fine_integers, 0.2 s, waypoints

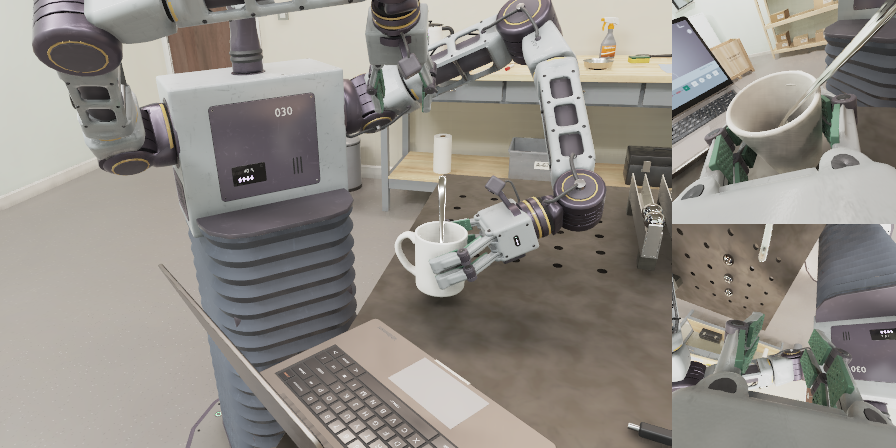R 376 155 1260, -48 34 -81, -57 -82 0, 60. L 488 149 1024, -32 -88 -34, -94 34 0, 77. Camera 1126 -272 1437, -84 34 -42, 40 92 -6
37572,15516,126030,-26929,8411,8733,6047,48774,14874,102431,11555,-16448,8074,7669

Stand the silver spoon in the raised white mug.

37590,15629,126000,-27033,8364,8774,6048,48679,14968,100964,11590,-16441,8136,6698
